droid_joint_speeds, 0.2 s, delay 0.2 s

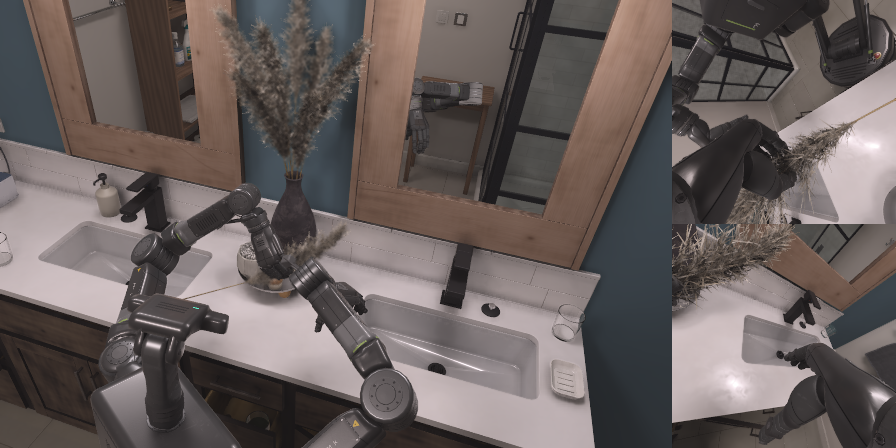R joints 121 12 -85 91 -100 93 -102, 485 36 259, 0 0 -100, 100 0 0, 96, tips 15 -12 123, 21 106 124, 4 106 125, -13 107 122, -28 104 102. L joints 105 54 -62 91 118 -97 -92, 476 245 279, 58 -10 -81, 55 78 30, 18, tips 15 -28 124, 20 -61 125, 4 -60 126, -13 -58 122, -28 -57 109. Torso joints 248. Camera -159 -585 1182, 57 57 -58, 73 -68 6

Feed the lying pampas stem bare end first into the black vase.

[-0.01, 0.00, -0.01, 0.00, -0.01, -0.01, 0.00, 0.00, 0.000, 0.000, 0.000, 0.000, 0.000, 0.000, 0.000, 0.000, 0.000, 0.000, 0.000, 0.000, 0.000, 0.000, 0.000, 0.29, 0.09, 0.23, 0.06, -0.16, 0.11, 0.11, 0.97, 0.000, 0.000, 0.000, 0.000, 0.000, 0.000, 0.000, 0.000, 0.000, 0.000, 0.000, 0.000, 0.000, 0.000, 0.000, 0.004]
